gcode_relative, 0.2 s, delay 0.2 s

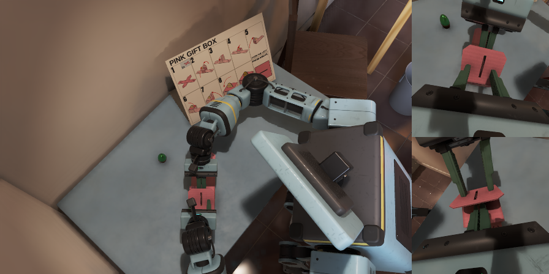R 526 37 83, -12 69 -71, 99 17 -1, 2. L 520 81 103, 12 -70 -71, -99 -16 0, 44. Base. Camera 401 377 1321, 11 -41 -91, -98 -19 -4

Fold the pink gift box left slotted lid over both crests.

T1 G91 G1 X0.0 Y0.0 Z0.0 A0.0 B0.0 C0.0 S0.4
